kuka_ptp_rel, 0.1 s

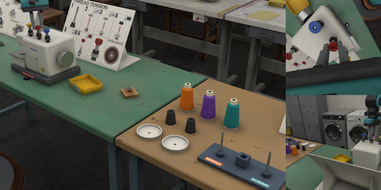R joints 28 -15 104 0 90 -74, 454 -208 249, 0 0 -100, -72 69 0, 23. Camera -931 -1293 819, 81 34 -47, 39 -92 0

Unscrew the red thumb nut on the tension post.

PTP_REL {A1 0.00, A2 0.01, A3 -0.01, A4 0.02, A5 0.03, A6 -11.61}
GRIP(0.0)
